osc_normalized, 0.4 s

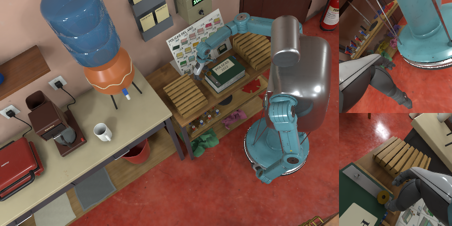R 554 -122 822, -24 -28 -93, 61 70 -37, 54, tips 14 13 124, 24 77 125, 8 87 128. L 104 322 406, -8 12 -99, -57 81 14, 96, tips 15 12 123, 21 -106 124, 4 -106 125. Base. Camera 210 914 2327, 28 -41 -87, -94 -28 -17

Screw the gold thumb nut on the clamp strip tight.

[-0.111, 0.001, 0.002, 0.000, 0.000, 0.000, 0.05, -0.001, 0.008, 0.001, 0.000, 0.000, 0.000, -0.011, -0.082, -0.015, 0.000, 0.000, 0.000, 0.000, 0.000, 0.000, -1.00, 0.000, 0.000, 0.000, 0.000, 0.000, 0.000, 0.000, 0.000, 0.000, 0.000, 0.000, 0.000]
